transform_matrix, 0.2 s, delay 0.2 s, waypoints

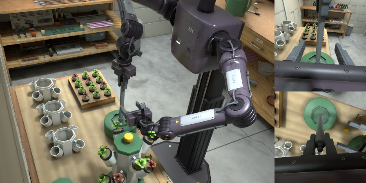R 443 -2 307, 0 0 -100, -36 93 0, 20. L 442 83 245, -2 -99 -17, -100 2 0, 70. Base. Camera 926 983 1138, -39 -68 -62, -89 44 8
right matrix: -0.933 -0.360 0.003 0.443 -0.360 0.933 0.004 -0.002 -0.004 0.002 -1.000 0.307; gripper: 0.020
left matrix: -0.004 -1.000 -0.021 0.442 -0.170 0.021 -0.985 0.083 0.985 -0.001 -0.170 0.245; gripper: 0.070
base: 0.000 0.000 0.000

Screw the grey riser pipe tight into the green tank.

right matrix: -0.931 -0.364 0.002 0.443 -0.364 0.931 0.003 -0.004 -0.003 0.002 -1.000 0.307; gripper: 0.032
left matrix: -0.007 -1.000 -0.021 0.442 -0.176 0.022 -0.984 0.083 0.984 -0.003 -0.176 0.246
base: 0.000 0.001 0.000
